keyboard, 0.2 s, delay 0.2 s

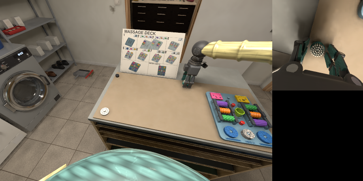R 338 511 562, 0 100 1, -18 1 -98, 60. Camera 540, 0 73 69, 100 0 0

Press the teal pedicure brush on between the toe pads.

> x26
